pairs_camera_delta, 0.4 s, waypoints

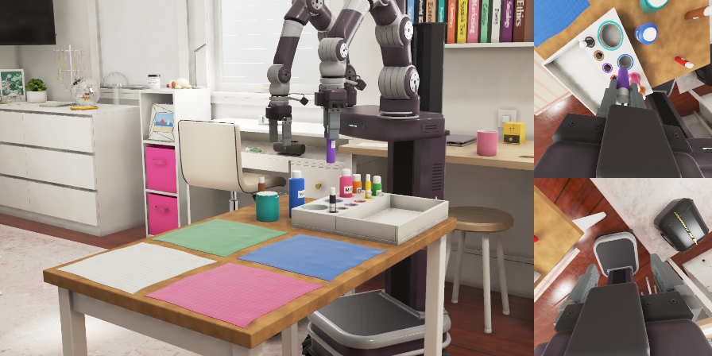R 45 -128 2254, 2 98 19, -40 -17 90, 94. L 175 -119 1790, 0 98 19, -23 -18 96, 23. Base. Camera 465, -2 -98 -19

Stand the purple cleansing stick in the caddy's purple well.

R: position x=+0 y=+0 z=+0 rotation rx=+0.0 ry=+0.0 rz=+0.1 | L: position x=+50 y=+41 z=-31 rotation rx=-0.2 ry=+0.0 rz=-0.4 grip=-2 | base forward=+0 left=+0 turn_left=+0.0
